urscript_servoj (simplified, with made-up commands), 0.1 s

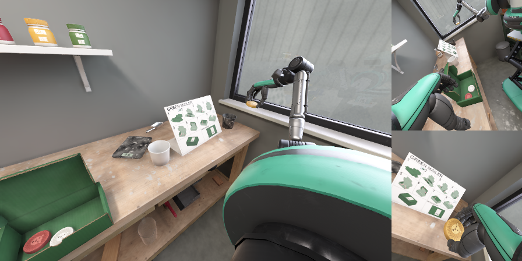R joints 15 65 63 75 53 -101 -30, 289 -736 328, 17 -5 -98, 95 -27 17, 47, tips 15 22 124, 20 85 128, 4 82 126, -12 83 122, -27 84 110. L joints 84 56 -49 72 119 -104 -55, 478 299 332, -7 -14 -99, -10 99 -14, 76, tips 15 -1 125, 21 -92 126, 4 -92 125, -13 -93 122, -28 -94 108. Torso joints 323. Base. Head -48 28. Camera 85 -66 525, 57 -65 -50, -74 -67 4
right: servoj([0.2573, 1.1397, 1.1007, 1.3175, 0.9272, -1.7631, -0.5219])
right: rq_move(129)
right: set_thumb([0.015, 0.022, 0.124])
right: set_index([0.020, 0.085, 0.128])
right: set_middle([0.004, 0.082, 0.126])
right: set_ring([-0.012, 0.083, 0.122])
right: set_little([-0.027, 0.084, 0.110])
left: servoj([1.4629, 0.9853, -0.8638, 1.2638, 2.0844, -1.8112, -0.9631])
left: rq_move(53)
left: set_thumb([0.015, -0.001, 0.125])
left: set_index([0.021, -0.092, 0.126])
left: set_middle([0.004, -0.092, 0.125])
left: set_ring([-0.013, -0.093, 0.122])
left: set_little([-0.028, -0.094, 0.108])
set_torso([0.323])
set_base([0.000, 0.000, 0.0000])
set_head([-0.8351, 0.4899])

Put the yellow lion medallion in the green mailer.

right: servoj([0.2579, 1.1428, 1.0973, 1.3083, 0.9281, -1.7589, -0.5250])
right: rq_move(169)
right: set_thumb([0.015, 0.046, 0.117])
right: set_index([0.021, 0.080, 0.128])
right: set_middle([0.005, 0.061, 0.120])
right: set_little([-0.027, 0.085, 0.110])
left: servoj([1.4642, 0.9825, -0.8647, 1.2649, 2.0827, -1.8096, -0.9602])
left: set_little([-0.028, -0.093, 0.108])
set_base([0.008, 0.044, -0.0464])
